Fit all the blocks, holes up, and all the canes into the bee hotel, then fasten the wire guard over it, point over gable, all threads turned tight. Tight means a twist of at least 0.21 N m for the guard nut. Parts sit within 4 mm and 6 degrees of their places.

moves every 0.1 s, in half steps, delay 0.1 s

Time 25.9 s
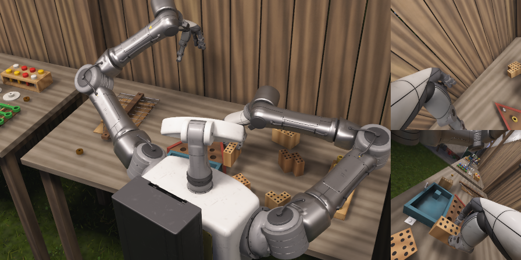C536 R512764579500600500413500550012t515531634i517569635m507548568r489547560e610723522 L484709645500600500438500421104t509510633i525388635m506387635r489387631e402713607

R412498459499494503500t503533487
R422512463500494500500t503533487
R450524476t503533487
R477526485t503533487
R495516493t503533487
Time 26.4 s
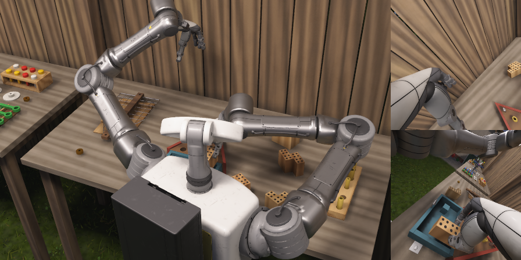C536 R496768571500600500411500547012t515531634i517569635m507549567r489547560e601723530 L484709646500600500438500421104t509510633i525388635m506387635r489387631e402713607

Rt503533487
R501498497501498502500t503533487
Rt503533487
Rt503533487
R501500497t503533487
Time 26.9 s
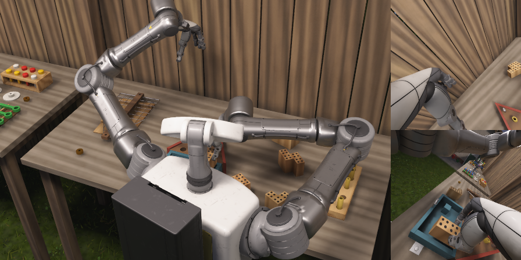C536 R496768571499600500411499546012t515531634i517569635m507549567r489547560e602724530 L484709645500600500438500421104t509510633i525388635m506387635r489387631e402713607

R499504498498502501500t503533487
R499510498t503533487
R499516498t503533487
R500518496t503533487
R500510496t503533487
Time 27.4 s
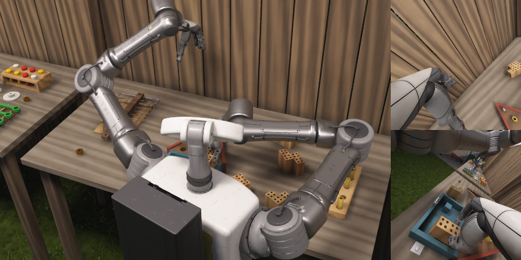C536 R496771572499600499412500547012t515531634i517569635m507549567r489547560e602726530 L484709645500600500438500421104t509510633i525388635m506387635r489387631e402713607

Rt503533487
Rt503533487
Rt503533486
R499504498t503533486
R501524497499500498500t503533487
R501542497t502524492i503476491e501520502
R501542497t501507498i501493498e503524501
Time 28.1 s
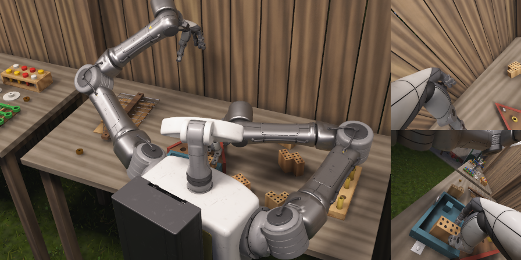C536 R496774571500600499412500547012t515531634i517570635m507549567r489547560e602728530 L484709645500600500438500421104t509510633i525388635m506387635r489387631e402713607

R499530498t500499500i501500500
R499516496i501500500
Ri500501500
Rt500500499i500501500
R501494497t500498500i500503500
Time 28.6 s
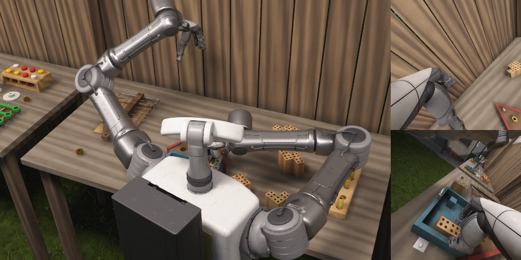C536 R496781571500600499412501547016t515529634i517572635m507549567r489547560e602732531 L484709645500600500438500421104t509510633i525388635m506387635r489387631e402713607

R501472497t499495500i500505500m500499504r500498504
R503452497t500497500i500504500m500499506r500498505
R517440500502504499500t499495500i499505500m500498508r500499506
R539444502500508500500t499493500i500507500m500500506r500499506
R573462506500512500500t499491500i500510500m500500506r500499505
